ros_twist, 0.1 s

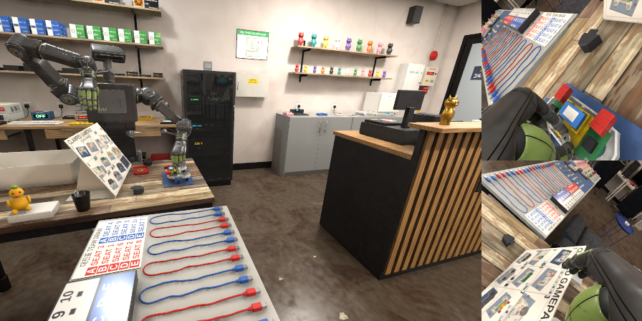R 424 -44 1106, 0 0 -100, 100 0 0, 96, tips 15 -12 123, 21 106 124, 4 106 125, -13 107 122, -28 104 102. L 564 308 804, -1 0 -100, -91 42 1, 2, tips 15 -35 124, 16 -59 125, 6 -44 67, -9 -40 60, -21 -39 54. Base. Camera 1747 138 1244, -86 40 -32, 41 91 4

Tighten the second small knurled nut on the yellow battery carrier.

right_twist: {linear: {x: 0.000, y: 0.000, z: 0.000}, angular: {x: 0.00, y: 0.00, z: 0.00}}
right_gripper: {position: 0.096}
right_thumb: {thumb_x: 0.000, thumb_y: 0.000, thumb_z: 0.000}
right_index: {index_x: 0.000, index_y: 0.000, index_z: 0.000}
right_middle: {middle_x: 0.000, middle_y: 0.000, middle_z: 0.000}
right_ring: {ring_x: 0.000, ring_y: 0.000, ring_z: 0.000}
right_little: {little_x: 0.000, little_y: 0.000, little_z: 0.000}
left_twist: {linear: {x: -0.001, y: 0.014, z: 0.002}, angular: {x: 0.02, y: 0.03, z: 0.85}}
left_gripper: {position: 0.003}
left_thumb: {thumb_x: 0.000, thumb_y: 0.032, thumb_z: 0.001}
left_index: {index_x: 0.008, index_y: -0.030, index_z: 0.001}
left_middle: {middle_x: 0.000, middle_y: 0.000, middle_z: 0.000}
left_ring: {ring_x: 0.000, ring_y: 0.000, ring_z: 0.000}
left_little: {little_x: 0.000, little_y: 0.000, little_z: 0.000}
cmd_vel: {linear: {x: 0.000, y: 0.000}, angular: {z: 0.00}}
